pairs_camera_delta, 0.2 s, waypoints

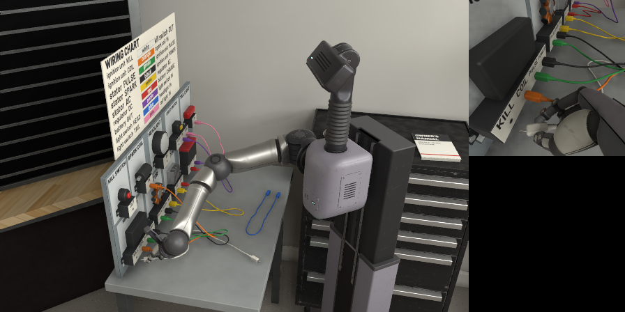R -277 333 1590, -72 59 35, 30 -19 94, 0, tips 7 31 103, 18 48 105, 5 38 53, -8 37 46. Base. Camera 1122, -1 -87 -49

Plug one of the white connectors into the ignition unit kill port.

position x=+0 y=-1 z=+2 rotation rx=+0.4 ry=+0.0 rz=-0.3 thumb thumb_x=+7 thumb_y=+14 thumb_z=-4 index index_x=-1 index_y=-15 index_z=-7 middle middle_x=+0 middle_y=+0 middle_z=+0 ring ring_x=+0 ring_y=+0 ring_z=+0 | base forward=+0 left=+0 turn_left=+0.1
